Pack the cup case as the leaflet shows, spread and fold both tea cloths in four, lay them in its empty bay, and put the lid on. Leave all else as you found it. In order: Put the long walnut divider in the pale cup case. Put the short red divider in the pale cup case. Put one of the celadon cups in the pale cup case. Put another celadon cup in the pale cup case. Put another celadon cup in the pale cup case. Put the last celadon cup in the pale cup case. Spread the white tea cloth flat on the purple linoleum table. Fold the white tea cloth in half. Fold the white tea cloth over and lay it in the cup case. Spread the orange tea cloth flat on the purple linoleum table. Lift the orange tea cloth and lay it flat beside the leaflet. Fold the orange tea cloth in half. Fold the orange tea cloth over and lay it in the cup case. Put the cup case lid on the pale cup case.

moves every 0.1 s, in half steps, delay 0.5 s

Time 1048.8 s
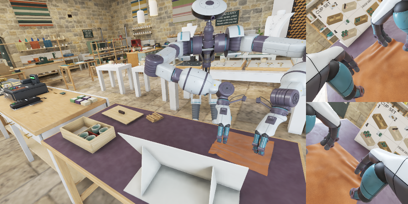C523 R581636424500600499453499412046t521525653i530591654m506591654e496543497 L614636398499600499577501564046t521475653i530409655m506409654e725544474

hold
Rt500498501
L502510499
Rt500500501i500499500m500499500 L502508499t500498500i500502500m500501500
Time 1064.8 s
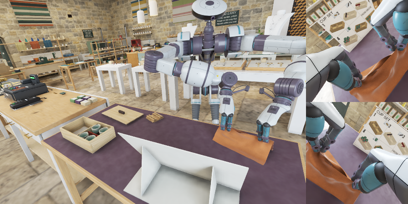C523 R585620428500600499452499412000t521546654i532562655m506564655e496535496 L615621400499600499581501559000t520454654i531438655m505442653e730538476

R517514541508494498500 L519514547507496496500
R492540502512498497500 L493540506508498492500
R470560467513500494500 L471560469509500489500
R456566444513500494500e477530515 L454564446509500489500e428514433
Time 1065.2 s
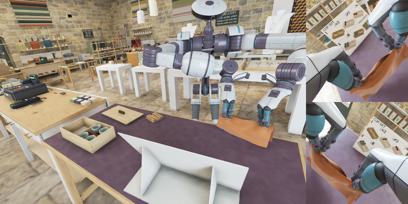C523 R591608438500600499455500411000t521546654i532562655m506564655e495528496 L621608411500600499583501556000t520454654i531438655m505442653e740532483

R450556437511500495500e477522515 L450556437508500490500e419512433
R449540433509500495500e477516515 L447540436506500490500e417510438
R447532434507500494500e479514514 L447532436504500493500e416512442
R446526430507500494500e483512513 L447528434503500495500e415514447
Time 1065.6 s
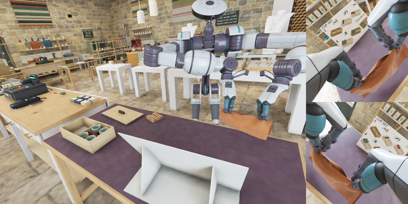C523 R595609447501600503458503409000t521546654i532562655m506564655e496529496 L626609421503600502581497558000t520454654i531438655m505442653e744532487

R443526428505500496500e488512509 L446528430502500493500e412514451
R445528428505500496500e493514506 L446530430502500493500e411516454
R450536437505500496500e497518503 L450534437502500493500
R459534449505500496500e501520502 L460534451503500495500
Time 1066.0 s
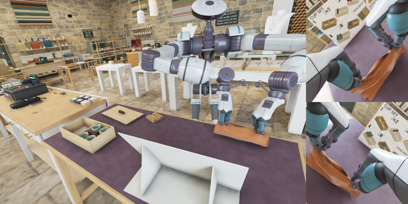C523 R585621435505599512458513410000t521546654i532562655m506564655e492535499 L616621409511599508581487558000t520454654i531438655m505442653e728535474

R469530461505500496500e504516499 L469530461503500495500
R476530467503500497500 L477532469502498493500
R478538473505500496500 L478538473502498493500
R478536471505500496500 L478536473503500495500
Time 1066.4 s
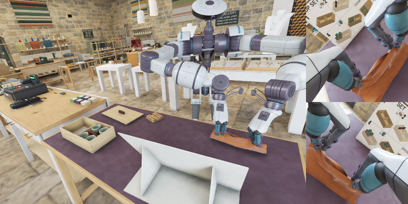C523 R574626421507598517459519411000t521546654i532562655m506564655e490537500 L605626396515598511580481557000t520454654i531438655m505442653e710537464

R478534473 L479534475503500495500
R487522483502500499500 L487524483
R496508495
R500498500
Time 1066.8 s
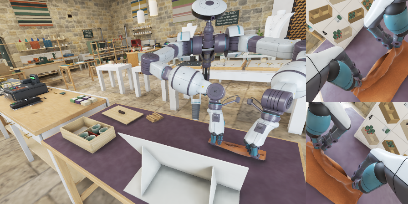C523 R567633413510597522460524412000t521546654i532562655m506564655e491541500 L598633387519597515579476556000t520454654i531438655m505442653e696542459

hold
hold
hold
L499502496
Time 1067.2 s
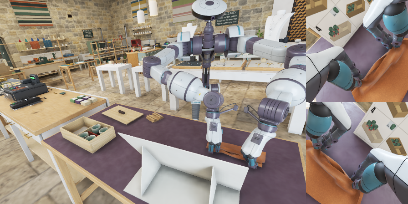C523 R563640408511596525460528413000t521546654i532562655m506564655e492545499 L594640382522596517578472556000t520454654i531438655m505442653e686546457

R499500498 L499502496
hold
hold
hold
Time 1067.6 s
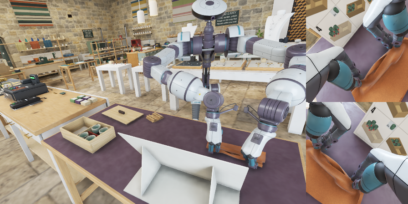C523 R563640408511596525460527412000t521546654i532562655m506564655e493545499 L594640382522596516578472556000t520454654i531438655m505442653e686546457

Ri496481491 Li498519491m501506496
Rt502521492i497490496m500497497 Lt503478491i498510495m501499498
Rt501503497i498508501m500508499 Lt502497497i499494500m500488501
Rt500491499i499516500m500516501 Lt502511499i501484499m500478502
